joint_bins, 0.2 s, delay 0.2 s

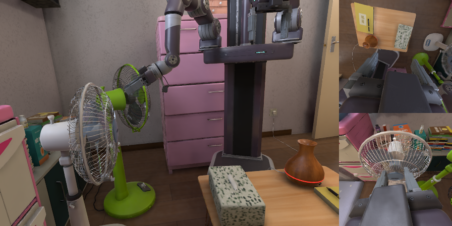R joints 17 53 22 96 44 -55 -12, 518 -462 822, 47 -74 -48, -82 -57 8, 47. L joints -16 28 4 93 0 54 36, 475 65 987, 0 0 -100, 34 -94 0, 94. Torso joints 665. Camera 1224 -7 917, -90 -35 -25, -35 94 -6

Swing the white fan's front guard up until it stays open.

125 141 127 113 132 116 134 127 133 127 128 128 128 128 128 255 128
